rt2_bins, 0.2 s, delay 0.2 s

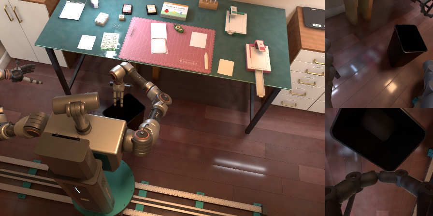R 545 -8 564, 0 0 -100, -99 -10 0, 0, tips 0 -10 129, 23 92 138, 0 7 131, -23 85 141. L 466 496 743, 54 -65 -53, -72 -69 11, 126, tips 0 76 145, 23 -74 147, 0 -74 147, -23 -74 147. Base. Camera -468 -395 2140, 52 5 -85, 17 -98 5

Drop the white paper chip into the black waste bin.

0 128 128 113 128 128 128 255 128 128 128 128 128 128 128 128 128 128 128 128 128 128 114 128 128 128 0 128 128 128 128 128 128 128 128 128 128 128 128 128 128 128
